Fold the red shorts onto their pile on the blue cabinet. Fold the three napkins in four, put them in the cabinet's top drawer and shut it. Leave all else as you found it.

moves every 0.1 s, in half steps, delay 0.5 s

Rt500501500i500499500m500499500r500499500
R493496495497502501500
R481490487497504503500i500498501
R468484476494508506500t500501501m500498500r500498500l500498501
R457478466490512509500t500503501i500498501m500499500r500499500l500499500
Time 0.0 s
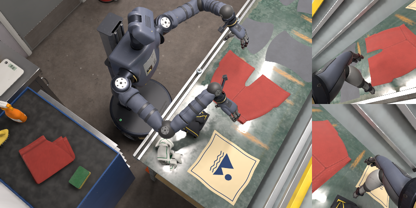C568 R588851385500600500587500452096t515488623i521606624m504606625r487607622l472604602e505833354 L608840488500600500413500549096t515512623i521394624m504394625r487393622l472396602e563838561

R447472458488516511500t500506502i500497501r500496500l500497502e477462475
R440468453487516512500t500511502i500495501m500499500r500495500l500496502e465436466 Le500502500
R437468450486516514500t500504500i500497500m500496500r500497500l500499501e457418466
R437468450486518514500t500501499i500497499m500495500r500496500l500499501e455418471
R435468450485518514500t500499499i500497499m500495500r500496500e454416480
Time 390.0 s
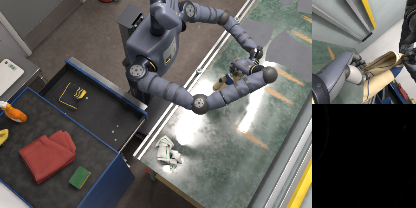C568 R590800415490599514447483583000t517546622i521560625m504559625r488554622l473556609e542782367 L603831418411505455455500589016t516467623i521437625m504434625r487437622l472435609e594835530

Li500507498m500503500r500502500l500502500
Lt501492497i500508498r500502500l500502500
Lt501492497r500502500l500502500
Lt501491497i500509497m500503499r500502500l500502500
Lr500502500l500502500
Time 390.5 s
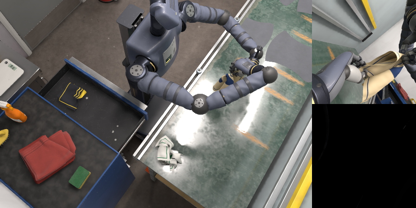C568 R590800415490599514447483583000t517546622i521560625m504559625r488554622l473556609e542782367 L603831418411505455455500589000t516456620i521442624m504440623r488440622l472438609e594835530

Lt501490496i499510497
Lm501503499r500502500l500502500
Lt501490496
hold
Li500511496m500503499
Lt501489495
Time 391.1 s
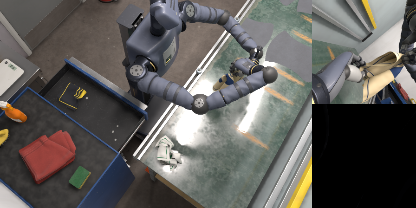C568 R590800415490599514447483583000t517546622i521560625m504559625r488554622l473556609e542782367 L603831418411505455455500589000t516455621i521442625m504442624r488444622l472442609e594835530

hold
Lr500501500l500501500
hold
hold
hold
R498502499 L503494503502498494500
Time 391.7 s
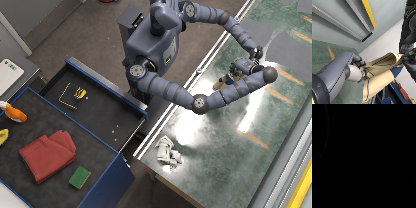C568 R590800415490599514447483583000t517546622i521560625m504559625r488554622l473556609e542782367 L603831418411505455455500589000t516455621i522442625m504444624r488447622l472445609e594835530

R497504497500502500500 L506486508506496489500
R495506496500506500500t500510495i499489496 L510476514510494484500
R493506495500506500500t500510496i499490496 L511470517511494481500
R490508492500506500500t499505498i500492498m500496499r500501500l500501500 L515466518512492477500
R489508490502508501500t499495501i500497499m500499500r500505500l500504500 L514464520516490474500
R490508486502510501500t498489503i501500500m500501500r500507500l500506500 L514464520516490472500
R488506485500510500500t498486503i500503500m500503500r500508500l500507500 L513464517516490472500
R487502483498514499500t499487502i500506500m500505500r500506500l500506500 L512464515518490474500
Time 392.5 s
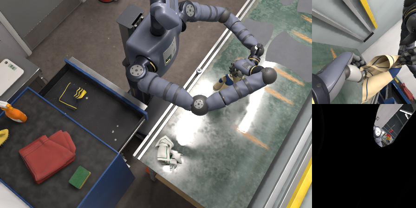C568 R590801415490599514448483584000t517546622i521560625m504559625r488554622l473556609e541783366 L604829420413513453452499588000t516455621i522442625m504444624r488447622l473445609e596831533

R486502480498520499500t500494500i500504500 L510462514518488474500
R483502477498526499500t500495500i500505500m500505500r500505500l500505500 L510462514518486474500
R480500472499528497500r500503500e454502450 L508462513517486476500
R481500470499528497500t500494500i500506500m500506500r500506500l500506500 L506466513517488476500
R481500470498526499500t500497500i500503500m500503500r500503500l500503500 L507468511517488476500
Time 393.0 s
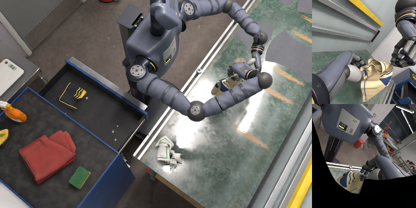C568 R587803412491598515454482587004t516539623i521558625m504559625r488559622l473561609e537786359 L608821424422538450446500584000t516455621i522442625m504444624r488447622l473445609e599818541

R483502471498526499500t500494500i500506500m500506500r500506500l500506500 L507472509519486475500
R484502473498528499500t500497500i500503500m500503500r500503500l500503500 L506474506517486476500
R486502474501530504500t500495500i500504500m500504500r500504500l500504500 L502480505513488481500
R488502474502530507500i500503500m500503500r500503500l500503500 L501486504511492487500
R489504477503530510500 L503488503510494489500
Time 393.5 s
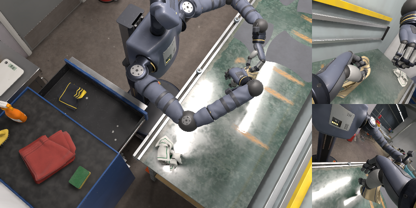C568 R583803406496599515474485595023t515528625i521566625m504566625r488566622l473568609e527787348 L612812428440562449436501577000t516455621i522442625m504444624r488447622l473445609e600805545

R489508477503530510500t500498500i500502500m500502500r500502500l500502500e460500475 L504490501510494491500e506494494
R492508476503532510500 L501490503511494493500e507488492
R492508474503532510500t500498500i500501500m500501500r500501500l500501500 L501490503511494493500
R490510473503532510500r500501500 L501490503509492493500
R492512476503530510500i500501500m500501500r500501500l500501500 L500492500509492493500
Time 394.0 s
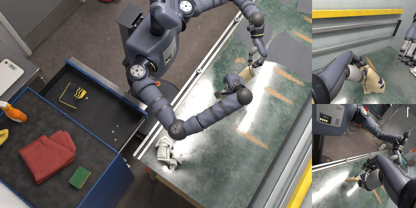C568 R579804398498599515503486599036t515521624i521572625m504572625r487573622l472575609e516789339 L614806431461580455427503569000t516454621i522442625m504444624r488447622l473445609e602798544

R493512476503530510500 L500492500510494491500
R495512477503532510500t500499500i500501500m500501500r500501500l500502500e465498485 L501492503510494491500
R495512477503532510500r500501500e464498487 L501494503509494493500
R495514479503530510500t501498500i500501500m500501500r500502500e468500489 L500494500509494493500
R498516482503530510500r500501500e469502491 L498496499509494493500
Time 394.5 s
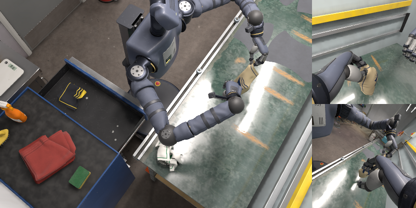C568 R576806391494598519533484593041t515519624i521575625m504575625r487575622l472577609e505790333 L615804432470587460423503564000t516454621i522442625m504444624r488447622l473445609e603795541

R499512485503532510500i500502500m500502500r500501500l500501500e471498492 L500494500509494493500
R498512487503532510500t500499500r500501500e475498493 L500498500509494493500
R500512489503532510500t500499500l500501500e477496494 L500496500509494493500
R503512492506530508500r500501500e474496495 L498496499509494493500
R503512492508530507500t500499500r500501500l500501500 L498496499506494494500
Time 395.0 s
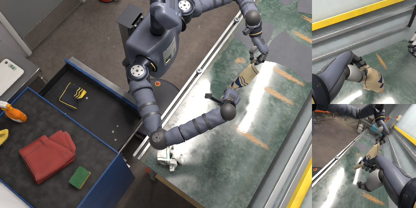C568 R574810385490597524560486579043t515518624i521576625m504576625r487576622l472579610e496791329 L616802432479592466420504560000t516454621i522442625m504444624r488447622l473445609e605792538

R503512492513528505500 L500498500504496495500
R504510495516528502500i500501500m500501500 L500498500503498497500
R501514496516528502500 L498500499503498499500
R502514494519526500500t500499500r500501500l500501500 L498498499503498499500
R502512494519526500500 L500498500503498499500
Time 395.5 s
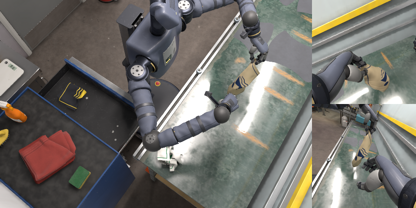C568 R574813382490595530580490559046t515516624i521577625m504578625r487578622l472580610e488790327 L616801432487595472417505556000t516454621i522442625m504444624r488447622l473445609e607789533

R502512494518528502500 L500500500503498499500
R504514495518528502500 L500500500503498499500
R503514497519528500500i500501500 L500498500503498499500
R502512494517528500500 L500498500503498499500
R502514494518526502500t500499500m500501500r500501500 L498500499503498499500
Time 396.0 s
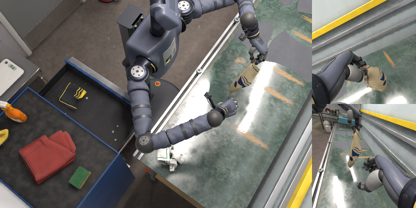C568 R576816381496590544593487535048t515516624i521578625m504578625r487578622l472580610e481793326 L616801432491597476415505553000t516454621i522442625m504444624r488447622l473445609e607788531

R501514496518526502500 L498500499503498499500
R503514497518528502500l500501500e475494500 L500498500503498499500
R503514497518528502500 L500498500503498499500
R503514497516528502500t500499500i500501500 L497500501503498497500
R502516494516528502500
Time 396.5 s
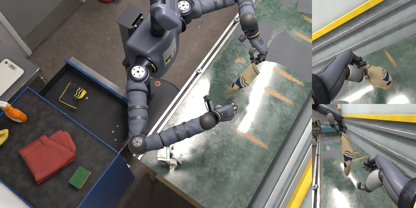C568 R577820380511580560599484504049t515515624i521579625m504579625r487579622l472581610e473796326 L616801432492597478414505552000t516454621i522442625m504444624r488447622l473445609e608788530

R501514496519526500500 L500498500501498498500
R501512498518524502500 L501500498503498499500
R501510498515522501500m500501500r500501500l500501500 L500500500503498499500
R503508499511518500500
R503506499508514501500
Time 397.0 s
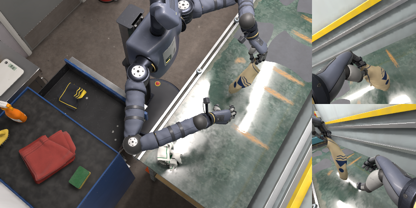C568 R578823380524570568597487479050t515514624i521579625m504580625r487580622l472582610e467795326 L616801432494598480414505550000t516454621i522442625m504444624r488447622l473445609e608786529

hold
R500500500502502501500
hold
hold
hold
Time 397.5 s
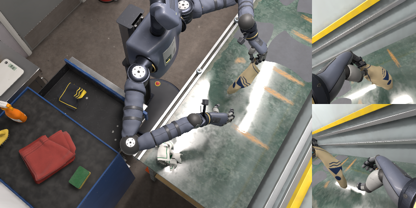C568 R579826379540559570589493455052t515514624i521580625m504580625r487581622l472583610e464798326 L616801432496598482413505549000t516454621i522442625m504444624r488447622l473445609e608786528

hold
hold
hold
hold
R500500500
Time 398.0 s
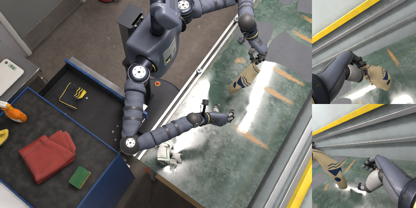C568 R580826379542558570587495452052t515514624i521580625m504580625r487581622l472583610e464799326 L616801432496598482413505549000t516454621i522442625m504444624r488447622l473445609e608786528

hold
hold
hold
hold
hold
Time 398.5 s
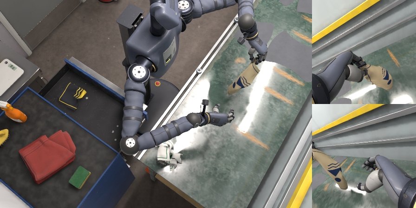C568 R580826379542558570587495452052t515514624i521580625m504580625r487581622l472583610e464799326 L616801432496598482413505549000t516454621i522442625m504444624r488447622l473445609e608786528

hold
hold
hold
hold
hold
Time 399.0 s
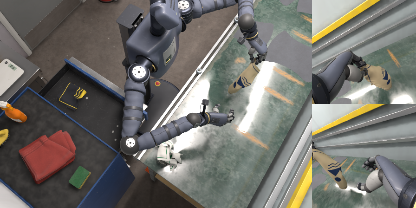C568 R580826379542558570587495452052t515514624i521580625m504580625r487581622l472583610e464799326 L616801432496598482413505549000t516454621i522442625m504444624r488447622l473445609e608786528

hold
hold
hold
hold
hold
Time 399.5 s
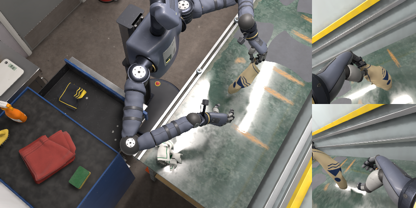C568 R580826379542558570587495452052t515514624i521580625m504580625r487581622l472583610e464799326 L616801432496598482413505549000t516454621i522442625m504444624r488447622l473445609e608786528

hold
hold
hold
hold
hold
hold
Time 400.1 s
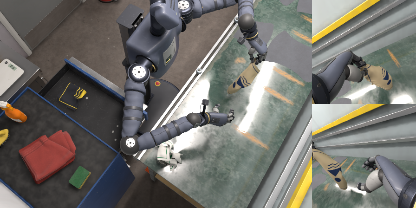C568 R580826379542558570587495452052t515514624i521580625m504580625r487581622l472583610e464799326 L616801432496598482413505549000t516454621i522442625m504444624r488447622l473445609e608786528

R503500499500498500500 L500500500500504500500
R504500499 L500500500500510500500
R509498499503494499500 L500500500500516500500
R513498500503492499500 L500498500500522500500
R513498498502492501500 L502500501500528500500
R514498496502492501500 L503500499500530500500
R516496497503490499500 L501500498500530500500
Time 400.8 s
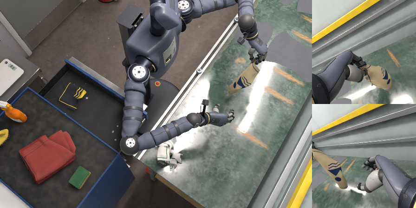C568 R580826378541558570588495452052t515514624i521580625m504580625r487581622l472583610e464799326 L616801432496598482413505550000t516454621i522442625m504444624r488447622l473445609e608786528

R515498499503490499500e522492499 L500498500500530500500
R516500497503492499500 L500500500500530500500
R516498497503492499500 L500500500500530500500e498504506
R515498499504490501500 L501500498498530499500
R515500499504490501500 L500500500500530500500
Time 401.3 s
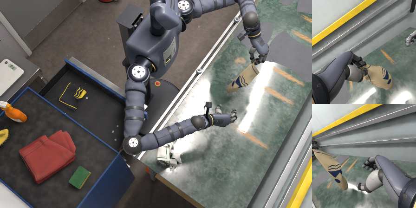C568 R583826378537556574591496458052t515514624i521580625m504580625r487581622l472583610e467797326 L616801432492598484426505567000t516454621i522442625m504444624r488447622l473445609e608788531

R515500499503490499500 L500500500500530500500
R515498499503490499500 L499500497500530500500
R515500499503490499500 L499500497500530500500
R515500499503492499500 L500500500500530500500
R517500500502492501500 L500500500500530500500
